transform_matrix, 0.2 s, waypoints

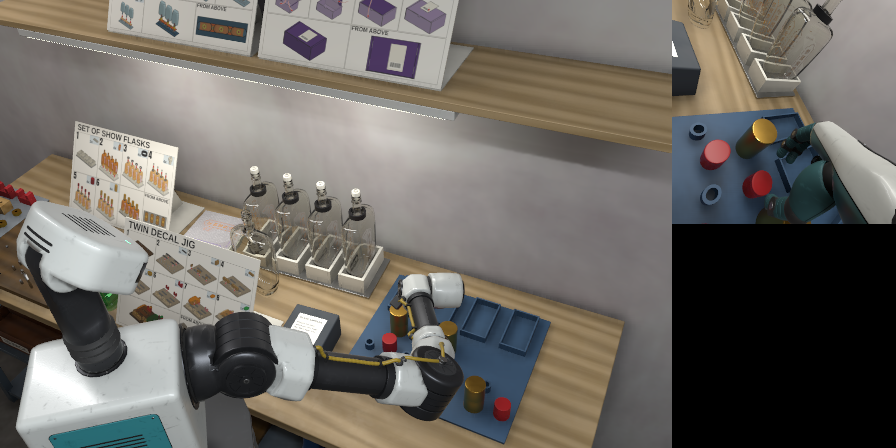R 396 -579 105, 0 0 -100, 100 2 0, 47, tips 15 16 124, 24 78 126, 7 78 125, -10 40 66, -21 39 60. Base. Camera -634 -260 1328, 76 -10 -65, -19 -98 -8
matrix: -0.017 1.000 0.000 0.396 1.000 0.017 0.000 -0.579 0.000 0.000 -1.000 0.105; gripper: 0.047; thumb: 0.015 0.016 0.124; index: 0.024 0.078 0.126; middle: 0.007 0.078 0.125; ring: -0.010 0.040 0.066; little: -0.021 0.039 0.060
base: 0.000 0.000 0.000

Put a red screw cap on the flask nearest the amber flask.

little: -0.021 0.039 0.059
